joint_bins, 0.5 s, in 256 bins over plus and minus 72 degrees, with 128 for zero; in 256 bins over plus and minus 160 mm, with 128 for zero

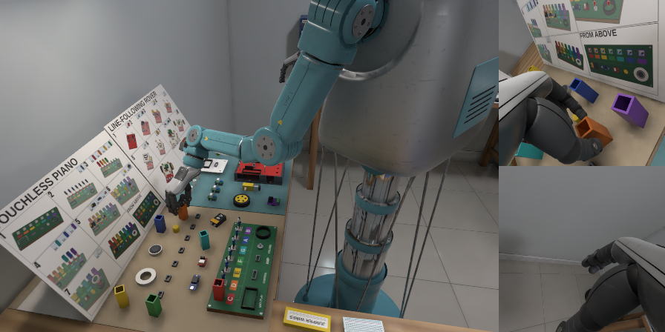R joints 64 36 -78 94 35 -68 64, 543 -165 255, 0 0 -100, 100 0 0, 96, tips 15 -12 123, 21 106 124, 4 106 125. L joints 13 13 6 68 -26 -87 101, 363 470 45, 0 0 -100, 30 -95 0, 19, tips 15 -23 124, 15 -71 125, 7 -44 74. Torso joints 494. Base. Camera -376 774 668, 67 -52 -53, -62 -78 -2

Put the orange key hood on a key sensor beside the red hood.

128 128 128 128 128 128 128 255 128 128 128 128 128 128 128 128 128 128 128 128 128 128 128 128 24 128 123 128 128 133 128 128 128 128 128 128 128 128
